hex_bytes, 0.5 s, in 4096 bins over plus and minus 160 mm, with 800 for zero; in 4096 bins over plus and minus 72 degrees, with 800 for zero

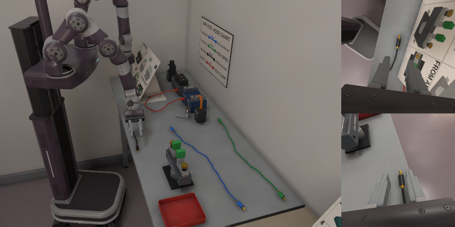R -152 825 1132, 16 62 -77, -98 2 -19, 33. L -263 729 1648, -5 99 9, 91 1 41, 33. Base. Camera 897, 1 53 85, 100 -2 0

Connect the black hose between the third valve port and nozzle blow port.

801800802800800800A617897FBC3E800800800A55800800800
